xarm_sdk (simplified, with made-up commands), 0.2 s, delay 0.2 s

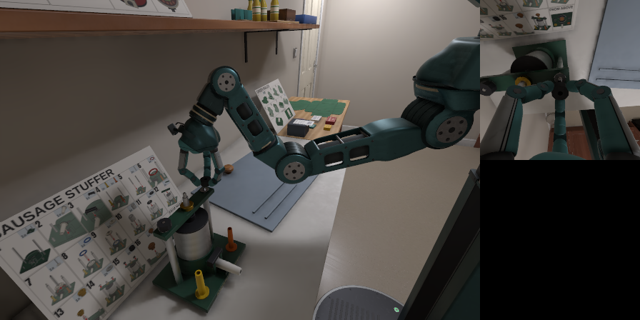R 562 273 1092, 0 0 -100, -59 -81 0, 25, tips 0 -20 152, 18 10 152, -18 10 152. Base. Camera 238 673 1414, 42 -77 -47, -89 -46 -5
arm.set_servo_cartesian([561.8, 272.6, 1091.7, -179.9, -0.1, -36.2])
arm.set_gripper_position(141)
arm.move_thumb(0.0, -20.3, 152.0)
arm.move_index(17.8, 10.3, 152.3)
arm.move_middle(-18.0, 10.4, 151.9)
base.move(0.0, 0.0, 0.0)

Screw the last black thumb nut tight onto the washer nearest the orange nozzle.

arm.set_servo_cartesian([571.2, 273.2, 1085.9, -179.9, -0.1, -36.3])
arm.set_gripper_position(52)
arm.move_thumb(0.0, -13.1, 149.0)
arm.move_index(9.8, 2.3, 148.3)
arm.move_middle(-10.6, 4.2, 147.6)
